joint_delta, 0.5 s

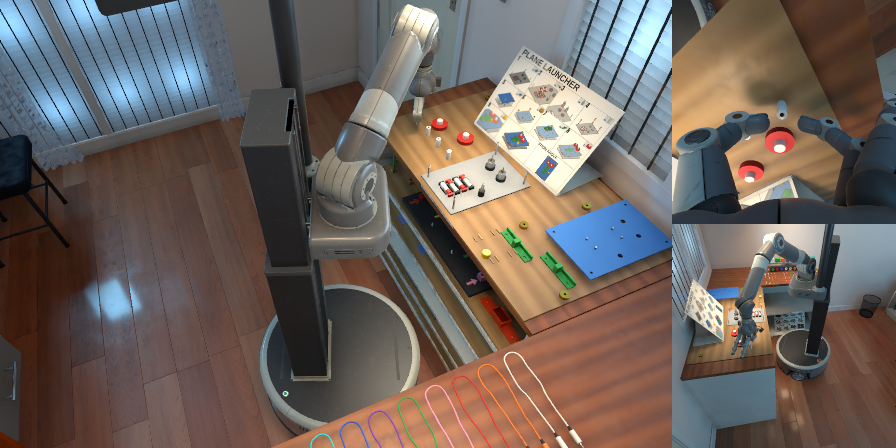R joints -57 53 17 78 -34 58 -13, 316 619 858, 2 4 -100, 23 97 4, 34, tips 0 -30 157, 30 125 157, 0 27 160, -30 125 157. Torso joints 757. Base. Camera 85 -848 1955, -5 65 -76, 100 1 -5

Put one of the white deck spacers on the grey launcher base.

R505503503500503495497501t500499500i500500500m500500500r500500500
